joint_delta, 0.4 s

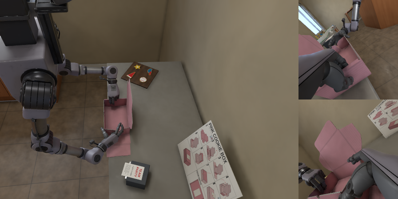R joints -18 -3 59 -54 62 106, 310 -53 74, 16 98 -14, 97 -13 21, 96, tips 13 -19 120, 26 104 125, 5 109 125, -11 40 66, -27 38 60. L joints -2 16 79 -121 86 75, 337 174 49, 0 -11 -99, 9 99 -11, 5, tips 15 -38 122, 21 -57 124, 5 -58 124, -12 -44 55, -28 -41 50. Torso joints 579. Base. Camera 266 -819 1252, 22 61 -76, 97 -24 8

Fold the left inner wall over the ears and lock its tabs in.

R499499502501498500500t501501501i500502500m500500500r500500500l500500501 L504494471495487481495t501488496i500505498m500504499r500500500l500500500 B500500500
